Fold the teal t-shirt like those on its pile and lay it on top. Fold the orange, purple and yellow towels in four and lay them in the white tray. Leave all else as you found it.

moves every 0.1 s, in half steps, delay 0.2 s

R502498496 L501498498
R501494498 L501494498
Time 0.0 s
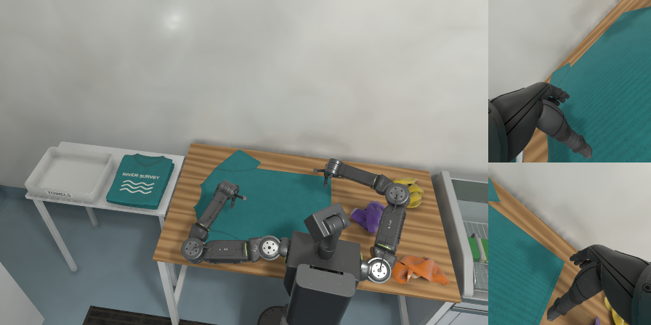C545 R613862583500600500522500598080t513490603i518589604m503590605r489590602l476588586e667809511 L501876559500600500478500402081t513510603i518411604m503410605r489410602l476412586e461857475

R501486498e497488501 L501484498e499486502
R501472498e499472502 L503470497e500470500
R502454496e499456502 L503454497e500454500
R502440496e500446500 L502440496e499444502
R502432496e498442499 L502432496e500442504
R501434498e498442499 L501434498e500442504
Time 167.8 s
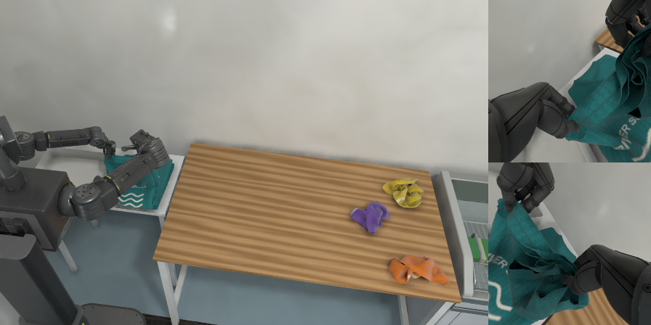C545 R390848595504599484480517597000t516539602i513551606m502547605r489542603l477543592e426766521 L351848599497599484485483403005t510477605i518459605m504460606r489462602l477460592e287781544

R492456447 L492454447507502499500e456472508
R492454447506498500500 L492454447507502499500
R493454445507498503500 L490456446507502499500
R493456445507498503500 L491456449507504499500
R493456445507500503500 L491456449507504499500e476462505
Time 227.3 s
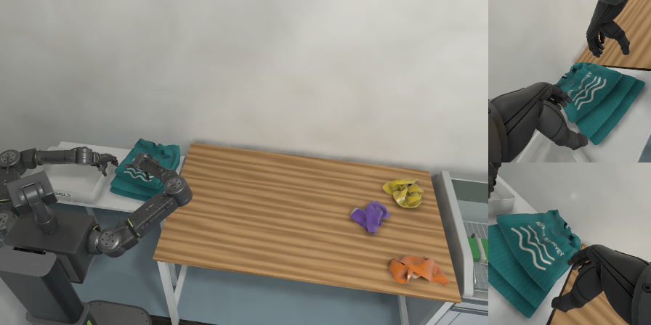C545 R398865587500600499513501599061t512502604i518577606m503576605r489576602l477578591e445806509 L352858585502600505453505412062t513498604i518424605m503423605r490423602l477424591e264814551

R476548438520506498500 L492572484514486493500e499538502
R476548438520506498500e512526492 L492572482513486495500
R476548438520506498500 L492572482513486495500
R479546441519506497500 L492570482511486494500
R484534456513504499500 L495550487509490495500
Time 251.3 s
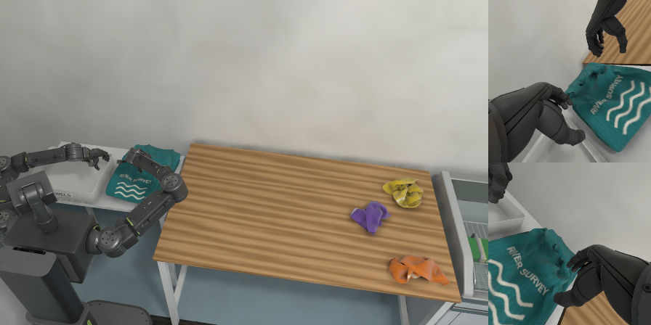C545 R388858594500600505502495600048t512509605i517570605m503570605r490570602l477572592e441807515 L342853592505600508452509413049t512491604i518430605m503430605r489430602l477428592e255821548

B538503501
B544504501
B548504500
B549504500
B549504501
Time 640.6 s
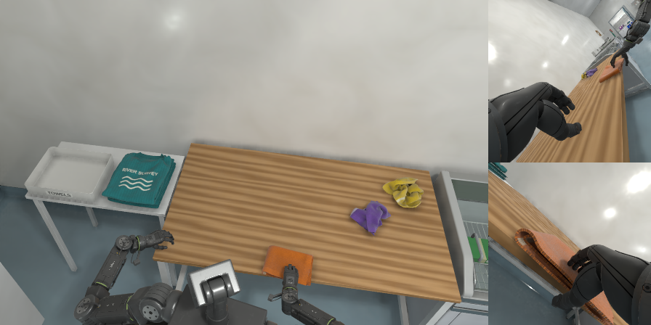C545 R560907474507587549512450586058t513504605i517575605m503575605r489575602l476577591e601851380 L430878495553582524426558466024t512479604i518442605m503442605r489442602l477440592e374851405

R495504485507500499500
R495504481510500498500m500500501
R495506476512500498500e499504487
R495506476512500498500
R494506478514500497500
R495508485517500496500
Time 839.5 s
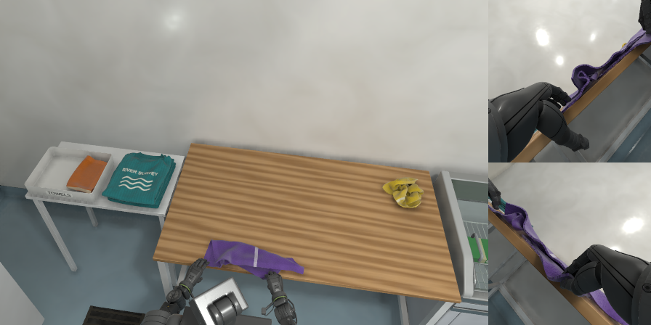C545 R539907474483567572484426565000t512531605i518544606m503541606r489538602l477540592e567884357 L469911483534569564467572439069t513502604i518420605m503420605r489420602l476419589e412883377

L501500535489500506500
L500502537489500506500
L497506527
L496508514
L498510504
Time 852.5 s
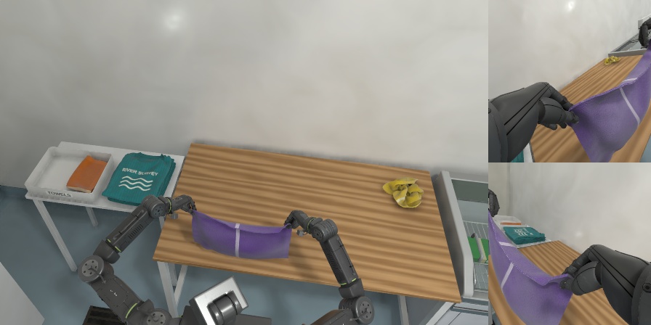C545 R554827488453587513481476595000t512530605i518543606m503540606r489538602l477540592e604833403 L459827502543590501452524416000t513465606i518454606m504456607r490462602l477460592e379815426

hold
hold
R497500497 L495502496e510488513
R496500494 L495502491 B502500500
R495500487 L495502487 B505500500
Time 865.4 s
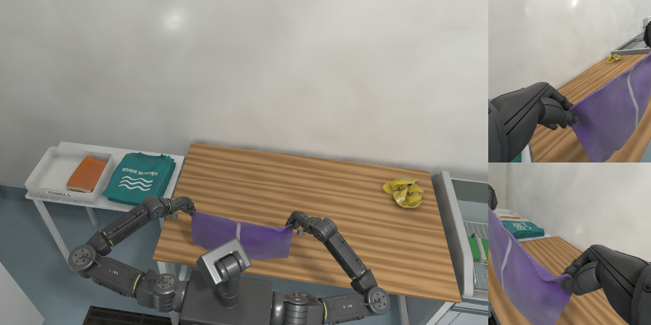C545 R556832490456589511480479596000t512530605i518543606m503540606r489538602l477540592e618829410 L458832504545589499454522414000t513465606i518454606m504456607r490462602l477460592e369812434

hold
hold
hold
hold
hold
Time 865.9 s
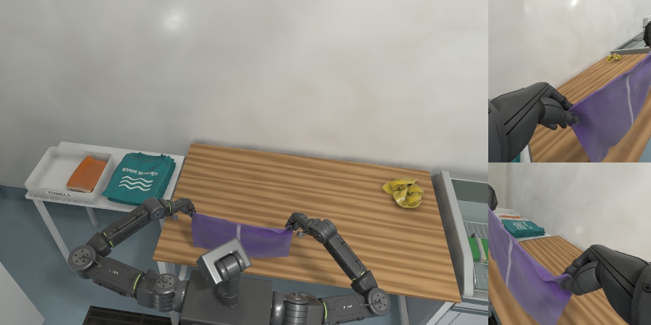C545 R556834490456589511480479596000t512530605i518543606m503540606r489538602l477540592e618829409 L458834504545589498454521414000t513465606i518454606m504456607r490462602l477460592e369812434

hold
R494502500 L493502497
hold
hold
L494502498
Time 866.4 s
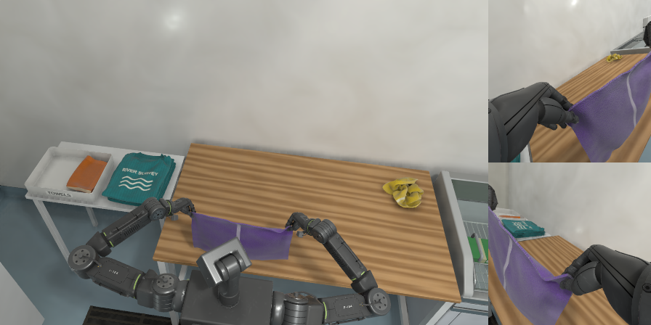C545 R556834490456589511480479596000t512530605i518543606m503540606r489538602l477540592e618829409 L458834504545589498454521414000t513465606i518454606m504456607r490462602l477460592e369812434

R494500500
hold
hold
hold
hold
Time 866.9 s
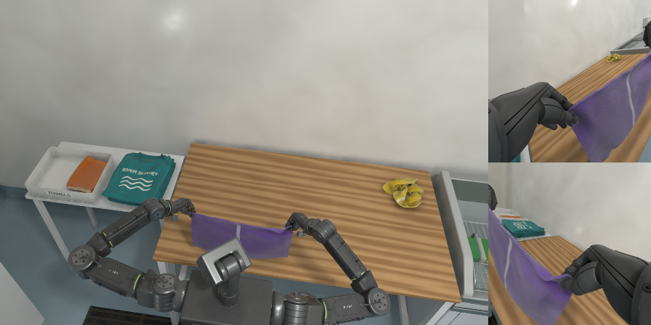C545 R556834490456589510480479596000t512530605i518543606m503540606r489538602l477540592e618829409 L458834504545589498454521414000t513465606i518454606m504456607r490462602l477460592e369812434

hold
hold
hold
hold
hold
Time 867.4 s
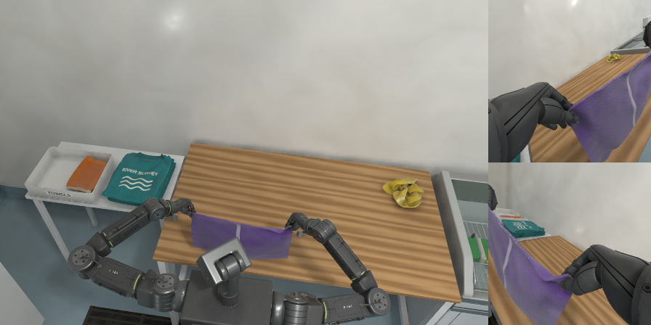C545 R556834490456589511480479596000t512530605i518543606m503540606r489538602l477540592e618829409 L458834504545589498454521414000t513465606i518454606m504456607r490462602l477460592e369812434

hold
hold
hold
hold
hold
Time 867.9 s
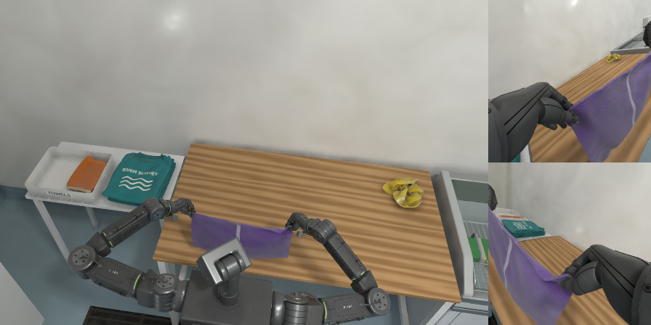C545 R556834490456589511480479596000t512530605i518543606m503540606r489538602l477540592e618829409 L458834504545589498454521414000t513465606i518454606m504456607r490462602l477460592e369812434

hold
B495500500
B483500499
B469501498
R492496488 B461502498
B464501499
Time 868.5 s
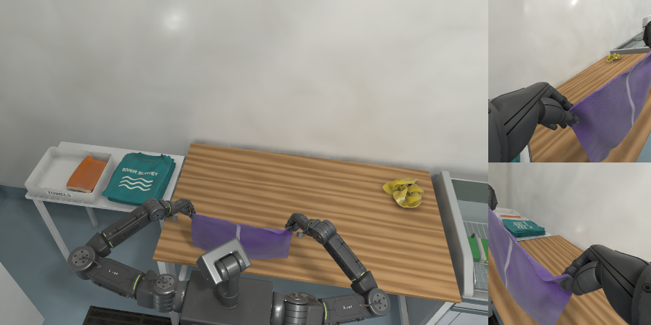C545 R556834488456589510480480596000t512530605i518543606m503540606r489538602l477540592e618829406 L458835502545589498454521414000t513465606i518454606m504456607r490462602l477460592e369812431

B478500499
hold
hold
hold
hold
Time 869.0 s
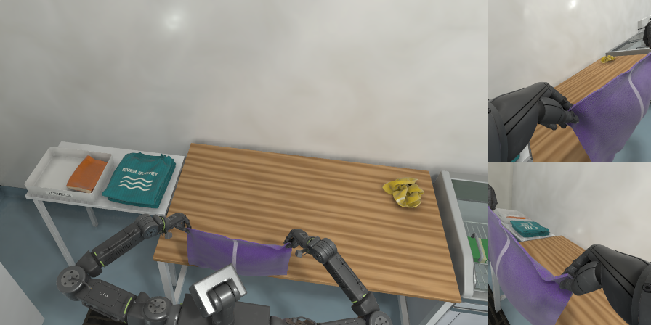C545 R553833470456589512481478596000t512530605i518543606m503540606r489538602l477540592e615830391 L455833485545589499454522414000t513465606i518454606m504456607r490462602l477460592e367812418

hold
hold
hold
hold
hold
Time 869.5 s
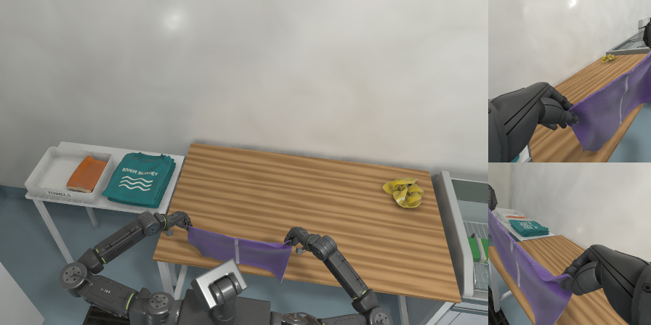C545 R553833472456589511481479596000t512530605i518543606m503540606r489538602l477540592e616829392 L456833487545589499454522414000t513465606i518454606m504456607r490462602l477460592e367812418

hold
hold
hold
hold
R495500502 L494502500500500500500
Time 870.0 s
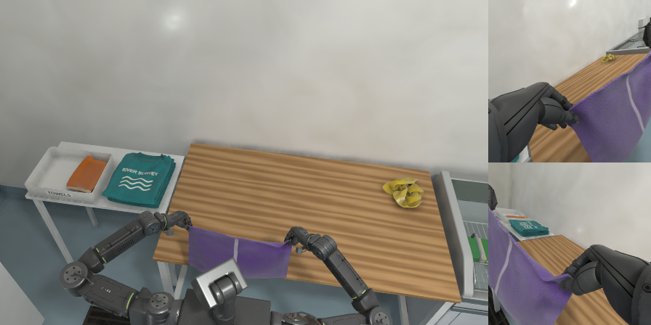C545 R553834473456589511481479596000t512530605i518543606m503540606r489538602l477540592e616829392 L456834487545589498454521414000t513465606i518454606m504456607r490462602l477460592e367812418

hold
R494500498
R494504493 L494504493
R491508490 L492510488
R491512485 L492514484
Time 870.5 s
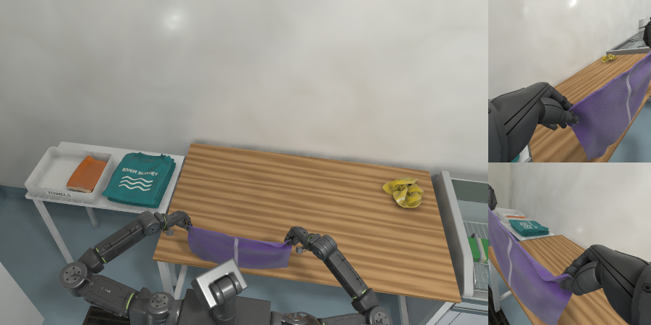C545 R554834473456589511481479596000t512530605i518543606m503540606r489538602l477540592e615829392 L456834487545589498454522414000t513465606i518454606m504456607r490462602l477460592e367812418

R491514485 L491516481
R492514484500498500500 L490516478
R490516483 L489518480498500499500
R492520488 L491524485
R492528494 L492530492
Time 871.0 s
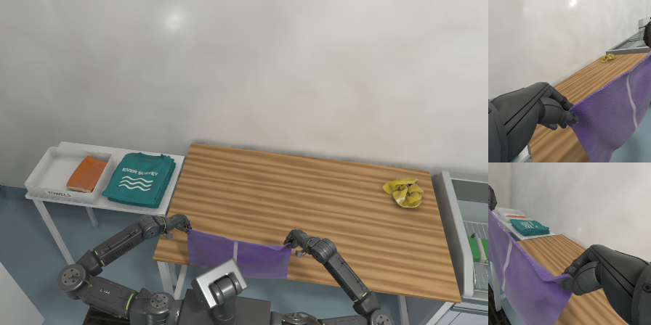C545 R553836470456589511481479596000t512530605i518543606m503540606r489538602l477540592e616828389 L455836485545589499454522414000t513465606i518454606m504456607r490462602l477460592e366812415

R494534500 L493536497
R493538501 L494538500
R495540502 L494538500
R495538502 L495538502
R496530514 L496532514
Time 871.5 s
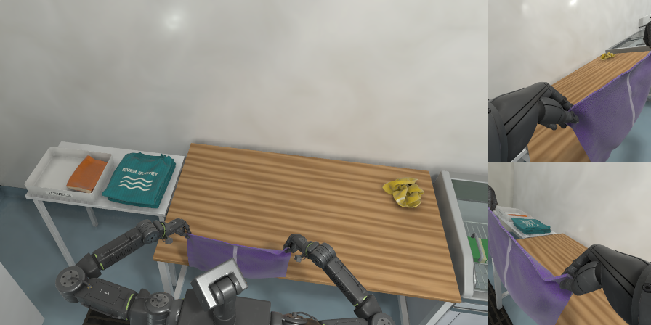C545 R553841469456589511480479596000t512530605i518543606m503540606r489538602l477540592e617828386 L455841483545589498454521414000t513465606i518454606m504456607r490462602l477460592e365812413

R499520528498500499500 L499520528497502501500
R502512542 L500512541
R503508549496500498500 L502508548
R503506551 L503506551
R501504550 L503506549
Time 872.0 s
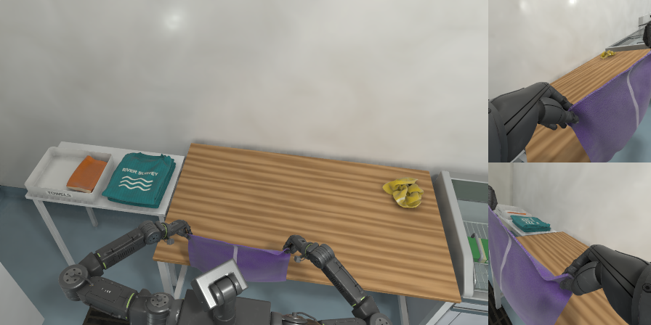C545 R553846473456589510480479596000t512530605i518543606m503540606r489538602l477540592e616832387 L455847487545589497454520414000t513465606i518454606m504456607r490462602l477460592e366814417

R502504548499500497500 L502506548497500501500
R502504548 L502506548
R503504549498500499500 L503506549
R503504549498500499500 L503506549
R503504549 L503504551499500502500
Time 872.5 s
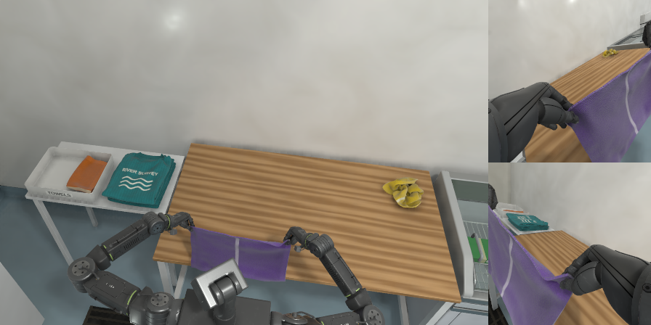C545 R555848483457590509480481596000t512530605i518543606m503540606r489538602l477540592e612837397 L457848497544590496454519413000t513465606i518454606m504456607r490462602l477460592e370817425

R503504549498500499500 L501504550
R503508545 L500510546
R501518539 L501518539498500499500e535506547
R501522535499502497500 L501524533497500501500
R502524531 L502526531
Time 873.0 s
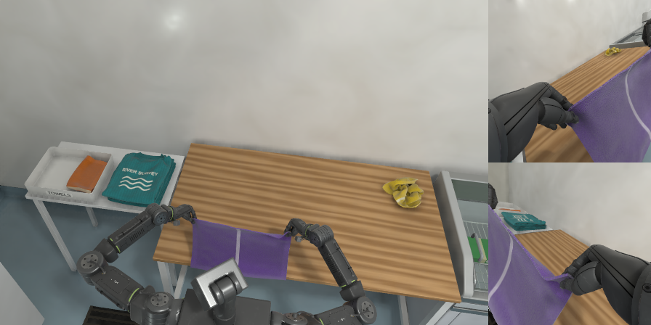C545 R556848493457590507479483596000t512530605i518543606m503540606r489538602l477540592e607839405 L458848507543590495453518413000t513465606i518454606m504456607r490462602l477460592e375820433

R502526531 L502528531
R502526531498500499500 L500526532
R500526530 L500528532497500501500
R500526530496500498500 L500528532
R500526530 L501528533
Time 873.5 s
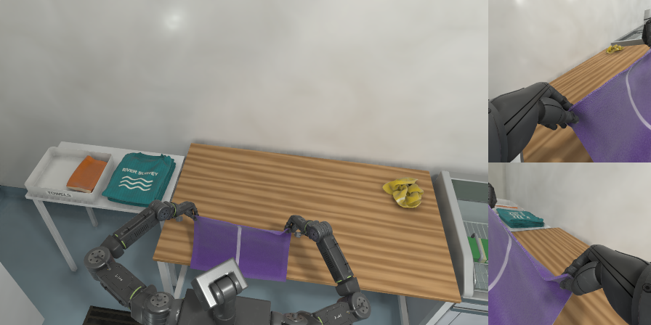C545 R558853501457590506480484597000t512530605i518543606m503540606r489538602l477540592e604841410 L459853514543590494453516413000t513465606i518454606m504456607r490462602l477460592e379822438

R500526530 L501526533
R502526531 L500526532
R502524531498500499500 L500526530499500502500
R502526531 L500530530
R500530530501500498500 L502532531
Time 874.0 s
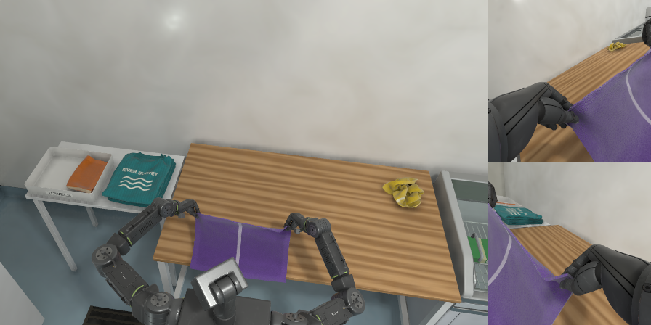C545 R558859507457590505480485597000t512530605i518543606m503540606r489538602l477540592e600843415 L460858521542590493453515413000t513465606i518454606m504456607r490462602l477460592e384825443

R501532529 L502534531502500501500
R501532529503502497500 L500534530
R501532529503502497500 L500534530504498500500
R501534529503502497500 L500534530504498500500
R503534529503500497500 L502536531
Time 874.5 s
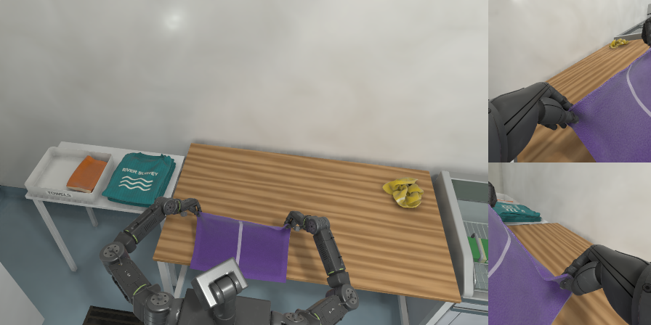C545 R559864514458591505480485597000t512530605i518543606m503540606r489538602l477540592e596845419 L461864528542591493453515413000t513465606i518454606m504456607r490462602l477460592e389828447

R501534529503500497500 L502536531504500502500
R503532529503500497500 L502534531504500502500
R501532529503502497500 L500534530504500502500
R500524520 L500526522
R498514510
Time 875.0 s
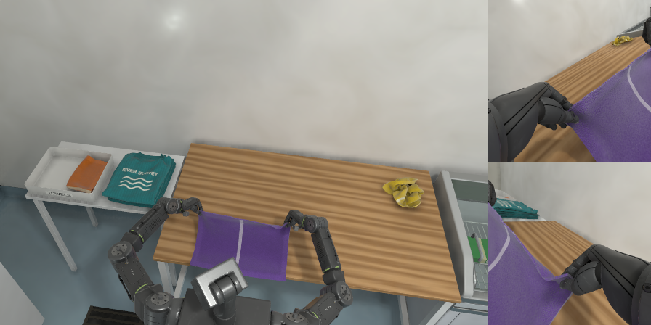C545 R560871520459591507480483596000t512530605i518543606m503540606r489538602l477540592e592846423 L462871534541591495453517413000t513465606i518454606m504456607r490462602l477460592e395832450

hold
R496500498501500498500
L496502500
hold
hold
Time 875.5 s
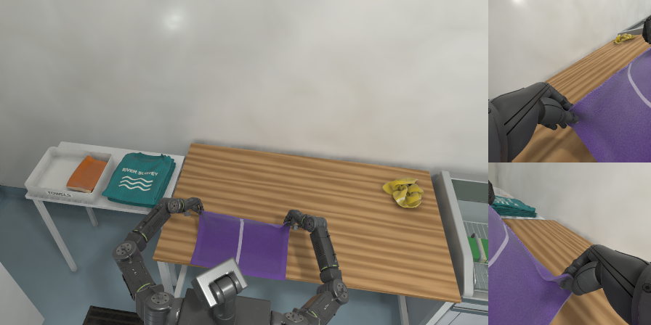C545 R561874523460591508480483596000t512530605i518543606m503540606r489538602l477540592e590847425 L463874537541591496453517413000t513465606i518454606m504456607r490462602l477460592e398834452

hold
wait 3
B504500500
B514500500
L497504503500500500500 B526500500
B536500500
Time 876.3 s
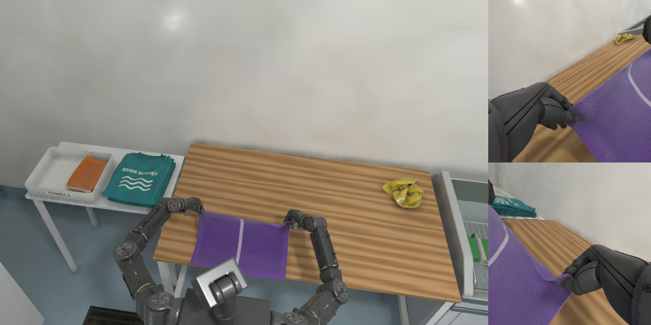C545 R561874524460591509480482596000t512530605i518543606m503540606r489538602l477540592e590847425 L463874538541591497453518413000t513465606i518454606m504456607r490462602l477460592e398834452

B540500500
B538499500
B531499500
B520500500
R496494488
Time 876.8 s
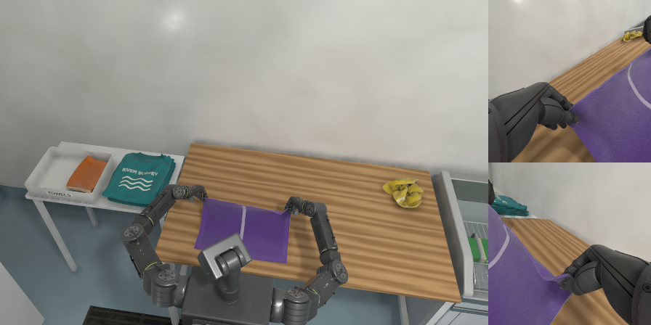C545 R564875545460591508480483597000t512530605i518543606m503540606r489538602l477540592e592847443 L466875559541591496454517413000t513465606i518454606m504456607r490462602l477460592e401834470

hold
hold
hold
hold
hold
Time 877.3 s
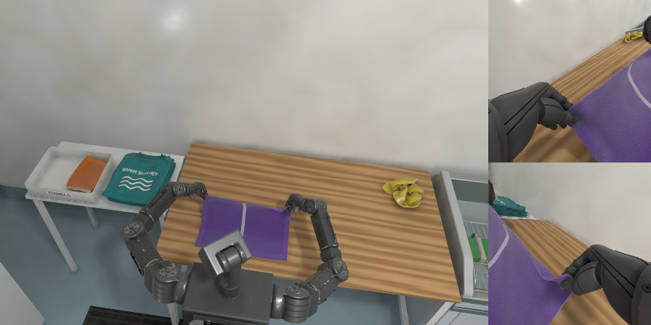C545 R564874546460591509480482596000t512530605i518543606m503540606r489538602l477540592e593847448 L466874560541591497453518413000t513465606i518454606m504456607r490462602l477460592e401834475

hold
hold
hold
hold
hold
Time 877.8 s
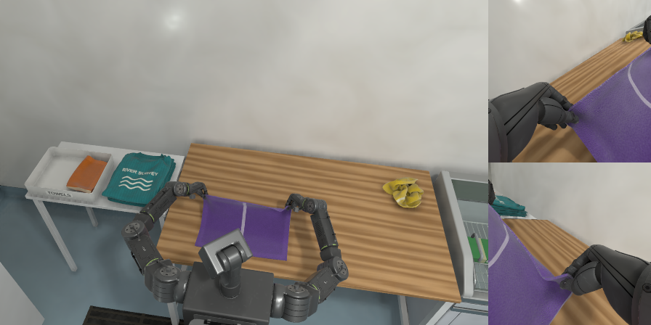C545 R564874547460591508480482596000t512530605i518543606m503540606r489538602l477540592e593847448 L466874560541591497454518413000t513465606i518454606m504456607r490462602l477460592e402834475

hold
hold
R494498482 L495500487
R493498471 L494500474
R493496460 L491500464
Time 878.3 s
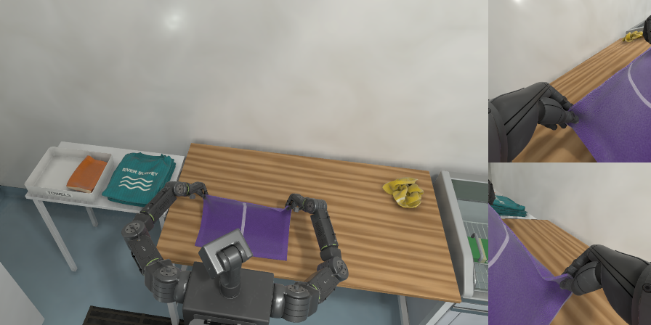C545 R564874547460591508480482596000t512530605i518543606m503540606r489538602l477540592e593847448 L466874561541591497454518413000t513465606i518454606m504456607r490462602l477460592e402834475

R492496458 L493500460
R490498457 L491500459
R490498457 L490500461
R490498457 L490500461
R491498459 L492500462
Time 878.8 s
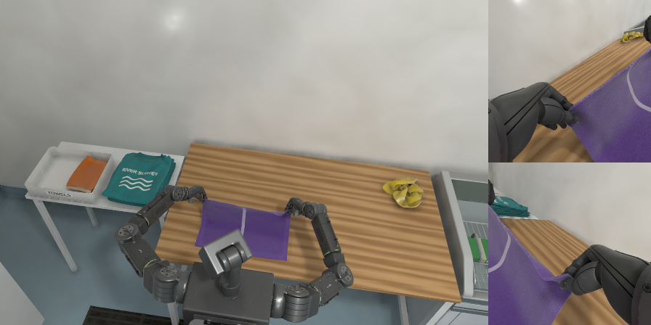C545 R563874540460591509480482596000t512530605i518543606m503540606r489538602l477540592e597848442 L465874553541591497454518413000t513465606i518454606m504456607r490462602l477460592e396833471

R493498469 L492500473
L495502485
hold
hold
hold
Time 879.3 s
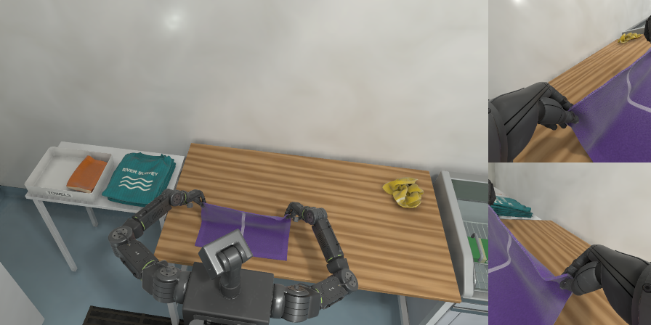C545 R562873533460591509480482596000t512530605i518543606m503540606r489538602l477540592e601849437 L465873548541591497454518413000t513465606i518454606m504456607r490462602l477460592e391832467

hold
hold
hold
R497500497
hold
hold
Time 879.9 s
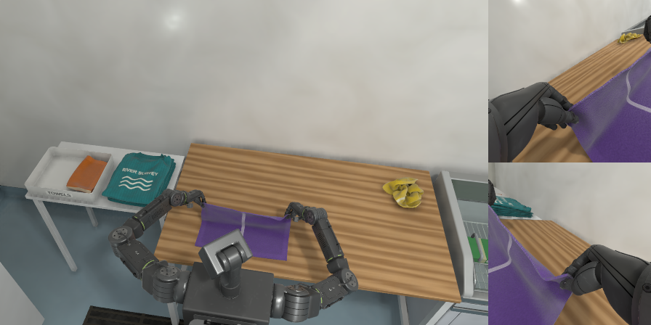C545 R562873533460591508480482596000t512530605i518543606m503540606r489538602l477540592e601849437 L465874548541591497454518413000t513465606i518454606m504456607r490462602l477460592e391832467

R495506487503500497500 L494508493504500502500
R492510477508502497500 L492514484508498501500
R492514468510502496500 L490518476512498503500
R492516466511502494500 L491520475513498501500
R492516466511502494500 L490520476513498501500
R490518468511500494500 L490520476513498501500
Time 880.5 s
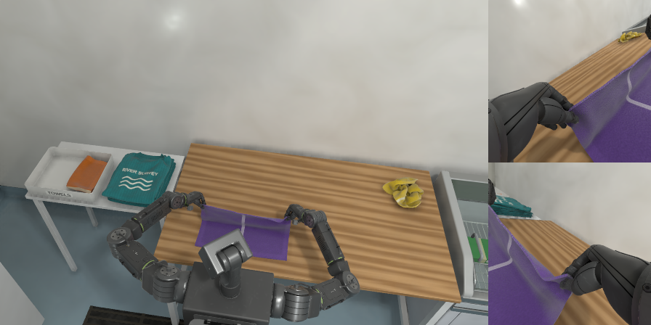C545 R562875531461592512481480596000t512530605i518543606m503540606r489538602l477540592e602850434 L464875546540592500454520413000t513465606i518454606m504456607r490462602l477460592e389832465

R490520468513500495500 L491524475514498502500
R489524465516500494500 L490526472517500501500
R489526463516502494500 L491528470517500501500
R489528463516502494500 L491528470517500501500
R489528465516502494500 L491528470518498499500
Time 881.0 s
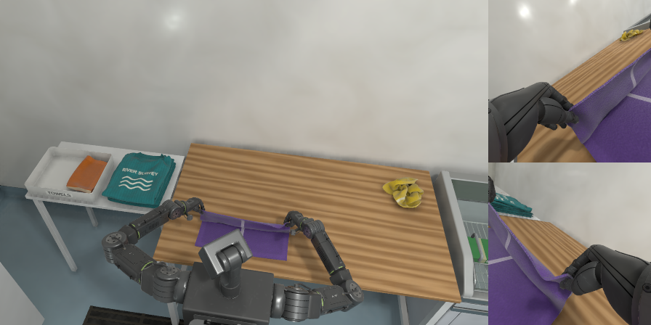C545 R561878525465591521481471594000t512530605i518543606m503540606r489538602l477540592e605853426 L463879541539592510455528415000t513465606i518454606m504456607r490462602l477460592e385833461

R489530465518502494500 L491528470518498499500
R489530465518502494500 L492530468518498499500i497523489
R489530465518502494500 L492530468519498501500
R489530465518502494500 L491530470519498501500
R489528465518502494500 L493530471519498501500
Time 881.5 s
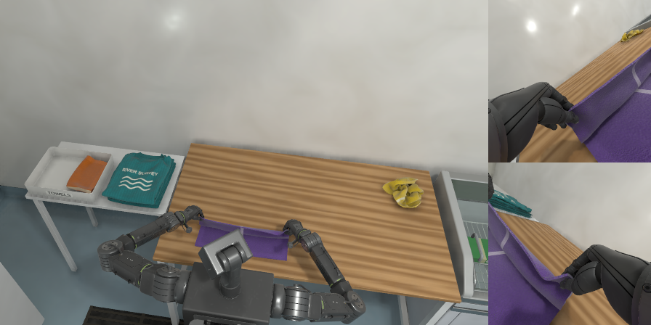C545 R560884519470590532481461590000t512531605i518543606m503540606r489538602l477540592e605857416 L462884535539590522456539419000t513465606i518454607m504455607r490462602l477460592e382837454

R489526469515502495500 L492528473517498501500
R490524472515502495500 L493524475515498500500
R491522475512502496500 L492522477516498498500
R491522475512502496500 L494522478514498497500
R491522475512502496500 L494522478513496499500
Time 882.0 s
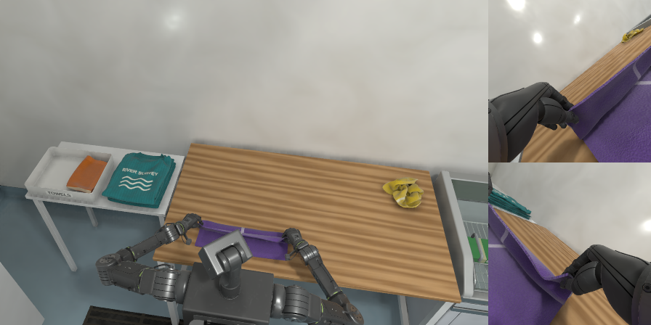C545 R559889513473586543481451585000t512531605i518543606m503540606r489538602l477540592e603862407 L461890530538586533457548423000t513465606i519454607m504455607r490462602l477460592e382846445

R490522476514504497500 L494522478513496499500
R490522476514504497500 L494522478513496499500
R492520477513504495500 L493522475513496499500
R493520475513502495500 L493522475513498499500
R493522475512502496500 L492524477515498500500
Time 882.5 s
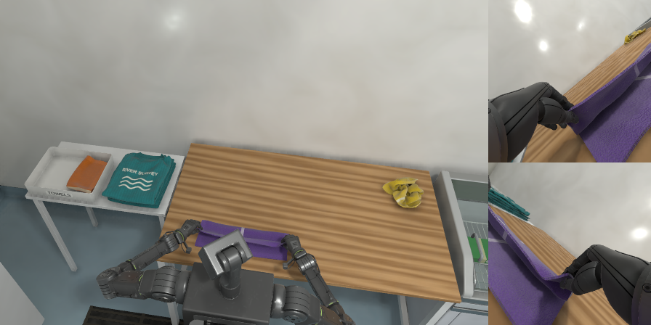C545 R558893508476582551482444581000t512531605i518543606m503540606r489538602l477540592e598868399 L461893526538582542459556428000t513465606i519454607m504455607r490462602l477460592e383855436

R493522475514504497500 L494522478515498500500
R492522477514504497500 L494522478513496499500
R493520480 L493522480512496498500
R494518482509502499500 L494520484510498498500
R495516485507502499500 L495518487508498497500
